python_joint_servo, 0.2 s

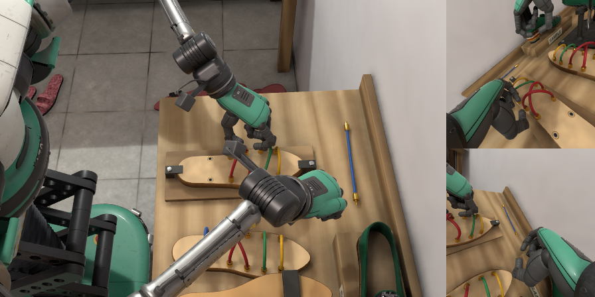R joints 128 43 -106 87 104 -56 6, 626 -127 995, 0 0 -100, 80 60 0, 8, tips 18 31 106, 18 63 108, 6 43 74, -10 40 66, -22 39 59. L joints 114 49 -97 117 69 -55 61, 533 48 923, 0 -19 -98, -95 32 -6, 9, tips 18 -31 107, 18 -65 108, 6 -44 73, -10 -40 64, -22 -39 57. Torso joints 168. Base. Camera 511 -521 1813, -3 54 -84, 100 0 -3
right.servo_j([2.227, 0.749, -1.847, 1.520, 1.810, -0.970, 0.112])
right.gripper.move(0.008)
right.move_thumb(0.018, 0.031, 0.106)
right.move_index(0.018, 0.063, 0.108)
right.move_middle(0.006, 0.043, 0.074)
right.move_ring(-0.010, 0.040, 0.066)
right.move_little(-0.022, 0.039, 0.059)
left.servo_j([1.988, 0.857, -1.697, 2.035, 1.202, -0.964, 1.063])
left.gripper.move(0.009)
left.move_thumb(0.018, -0.031, 0.107)
left.move_index(0.018, -0.065, 0.108)
left.move_middle(0.006, -0.044, 0.073)
left.move_ring(-0.010, -0.040, 0.064)
left.move_little(-0.022, -0.039, 0.057)
torso.move(0.168)
base.move(0.000, 0.000, 0.000)

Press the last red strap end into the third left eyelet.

right.servo_j([2.225, 0.747, -1.848, 1.519, 1.810, -0.968, 0.112])
right.move_thumb(0.017, 0.030, 0.106)
right.move_little(-0.021, 0.040, 0.059)
left.servo_j([2.003, 0.885, -1.687, 2.022, 1.249, -0.968, 1.011])
left.gripper.move(0.010)
left.move_thumb(0.017, -0.031, 0.107)
left.move_index(0.017, -0.067, 0.108)
left.move_middle(0.006, -0.044, 0.074)
left.move_ring(-0.010, -0.040, 0.066)
left.move_little(-0.021, -0.039, 0.058)
